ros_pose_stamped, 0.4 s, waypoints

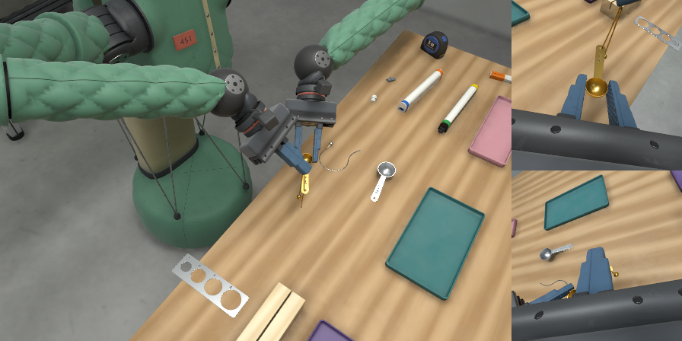R 675 -203 155, 77 22 -60, 11 -97 -21, 0. L 633 -127 89, 50 -68 -54, -81 -59 0, 27. Camera 933 -642 782, -40 47 -79, 75 66 1
right_pose: {position: {x: 0.6747, y: -0.2031, z: 0.1554}, orientation: {x: -0.895, y: -0.006, z: -0.429, w: 0.120}}
right_gripper: {position: 0.0000}
left_pose: {position: {x: 0.6335, y: -0.1274, z: 0.0889}, orientation: {x: 0.780, y: -0.400, z: 0.429, w: 0.218}}
left_gripper: {position: 0.0271}

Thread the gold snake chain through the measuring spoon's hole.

right_pose: {position: {x: 0.6748, y: -0.2031, z: 0.1554}, orientation: {x: -0.897, y: -0.007, z: -0.427, w: 0.117}}
right_gripper: {position: 0.0004}
left_pose: {position: {x: 0.6335, y: -0.1274, z: 0.0889}, orientation: {x: 0.783, y: -0.396, z: 0.428, w: 0.215}}
left_gripper: {position: 0.0000}
